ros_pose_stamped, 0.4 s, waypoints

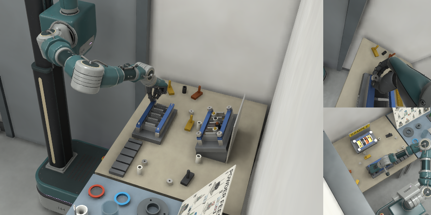R 438 14 79, 0 0 -100, 28 96 0, 15, tips 15 32 124, 24 61 125, 6 62 125, -10 40 65, -21 39 59. Base. Camera 909 -1338 1170, -24 74 -63, 94 34 5
pose: {position: {x: 0.4376, y: 0.0143, z: 0.0794}, orientation: {x: -0.142, y: -0.990, z: 0.001, w: 0.001}}
gripper: {position: 0.0146}
thumb: {thumb_x: 0.0149, thumb_y: 0.0316, thumb_z: 0.1245}
index: {index_x: 0.0242, index_y: 0.0609, index_z: 0.1254}
middle: {middle_x: 0.0063, middle_y: 0.0615, middle_z: 0.1253}
ring: {ring_x: -0.0096, ring_y: 0.0400, ring_z: 0.0652}
little: {little_x: -0.0210, little_y: 0.0394, little_z: 0.0590}
base: {forward: 0.0000, left: 0.0000, turn_left: 0.000}

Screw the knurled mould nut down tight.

pose: {position: {x: 0.4362, y: 0.0140, z: 0.0787}, orientation: {x: -0.189, y: -0.982, z: 0.001, w: 0.002}}
gripper: {position: 0.0000}
thumb: {thumb_x: 0.0179, thumb_y: 0.0556, thumb_z: 0.1155}
index: {index_x: 0.0220, index_y: 0.0479, index_z: 0.1204}
middle: {middle_x: 0.0058, middle_y: 0.0493, middle_z: 0.1199}
ring: {ring_x: -0.0096, ring_y: 0.0400, ring_z: 0.0609}
little: {little_x: -0.0202, little_y: 0.0404, little_z: 0.0553}
base: {forward: -0.0001, left: -0.0001, turn_left: 0.000}
